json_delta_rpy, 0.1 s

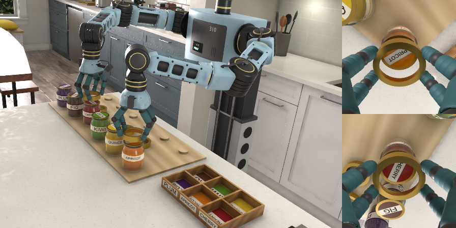R 562 -109 130, 0 0 -100, 90 43 0, 52, tips 19 -34 131, 19 34 131, -19 35 131, -19 -35 131. L 588 236 128, 0 0 -100, -65 76 0, 51, tips 19 34 131, 19 -33 131, -19 -35 131, -19 35 131. Base. Camera 1081 1021 576, -58 -72 -38, -80 59 9

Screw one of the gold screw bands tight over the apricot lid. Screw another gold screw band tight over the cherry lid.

{"right": {"position": {"x": -1.1, "y": -0.3, "z": -8.8}, "grip": 0.33}, "left": {"position": {"x": -0.6, "y": -0.5, "z": -8.8}, "grip": 0.32}}
